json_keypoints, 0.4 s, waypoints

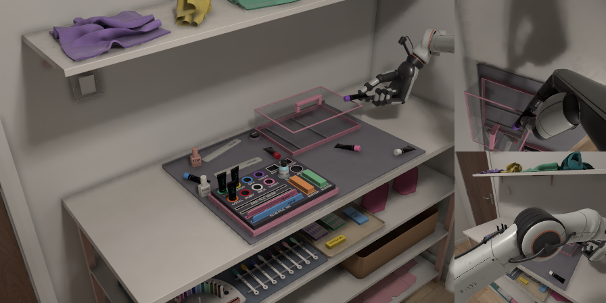R 608 -478 121, 72 68 -17, -12 -12 -99, 0, tips 22 52 176, 23 76 178, 9 63 91, -14 59 81, -31 60 73. Base. Camera 153 1184 931, 45 -72 -52, -86 -51 -5
{"arm": {"points": [522.4, -559.3, 141.5, 609.6, -477.0, 131.1, 607.3, -479.3, 111.4], "thumb": [21.6, 52.5, 176.0], "index": [23.3, 75.6, 177.8], "middle": [9.1, 62.6, 90.7], "ring": [-14.4, 59.1, 80.5], "little": [-31.0, 59.5, 72.7]}, "base": [0.0, 0.0, 0.000]}

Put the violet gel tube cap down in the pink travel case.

{"arm": {"points": [483.5, -487.0, 186.7, 566.8, -401.4, 171.6, 564.0, -404.5, 152.1], "thumb": [23.3, 66.0, 171.6], "index": [25.9, 62.4, 172.7], "middle": [9.1, 64.3, 89.0], "ring": [-14.8, 59.9, 80.5], "little": [-30.4, 59.6, 71.8]}, "base": [-0.1, 0.0, 0.000]}
